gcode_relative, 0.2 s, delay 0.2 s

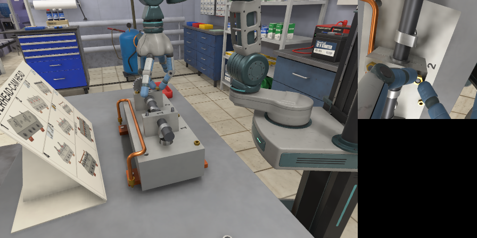R 514 56 178, 0 0 -100, -99 12 0, 8, tips 0 -13 158, 124 0 138, 0 14 158, -124 0 138. Base. Camera 386 738 413, 8 -88 -47, -100 -8 -3

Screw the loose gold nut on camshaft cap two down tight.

G91 G1 X0.0 Y0.3 Z-1.7 A0.1 B-0.1 C-18.8 S0.0
M100 (thumb) 0.0 1.4 -0.6
M100 (index) -3.7 0.0 2.2
M100 (middle) 0.0 -0.8 -0.2
M100 (ring) 3.4 0.0 2.3
